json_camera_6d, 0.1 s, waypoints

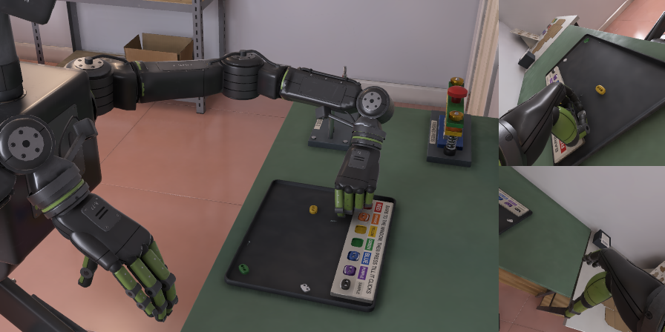R -154 154 861, 0 86 51, 94 17 -28, 96, tips 15 -12 123, 21 106 124, 4 106 125, -13 107 122, -28 104 102. L 192 95 1369, -1 87 49, 39 -45 80, 1, tips 17 -34 106, 18 -57 108, 7 -44 69, -10 -41 61, -22 -40 55. Base. Camera 789, 0 -86 -52
{"right": {"position": [-0.154, 0.154, 0.861], "rotation": [0.330, -0.485, 0.810, 0.944, 0.170, -0.283], "gripper": 0.096, "thumb": [0.015, -0.012, 0.123], "index": [0.021, 0.106, 0.124], "middle": [0.004, 0.106, 0.125], "ring": [-0.013, 0.107, 0.122], "little": [-0.028, 0.104, 0.102]}, "left": {"position": [0.192, 0.095, 1.369], "rotation": [-0.919, -0.199, 0.341, 0.395, -0.451, 0.801], "gripper": 0.001, "thumb": [0.017, -0.034, 0.106], "index": [0.018, -0.057, 0.108], "middle": [0.007, -0.044, 0.069], "ring": [-0.010, -0.041, 0.061], "little": [-0.022, -0.040, 0.055]}, "base": [0.000, 0.000, 0.000]}

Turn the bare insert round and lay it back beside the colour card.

{"right": {"position": [-0.154, 0.154, 0.861], "rotation": [0.331, -0.485, 0.809, 0.944, 0.173, -0.282], "gripper": 0.096, "thumb": [0.015, -0.012, 0.123], "index": [0.021, 0.106, 0.124], "middle": [0.004, 0.106, 0.125], "ring": [-0.013, 0.107, 0.122], "little": [-0.028, 0.104, 0.102]}, "left": {"position": [0.193, 0.095, 1.368], "rotation": [-0.919, -0.199, 0.341, 0.395, -0.451, 0.800], "gripper": 0.001, "thumb": [0.017, -0.035, 0.105], "index": [0.018, -0.054, 0.107], "middle": [0.006, -0.044, 0.069], "ring": [-0.010, -0.041, 0.062], "little": [-0.021, -0.040, 0.056]}, "base": [0.000, 0.000, 0.000]}
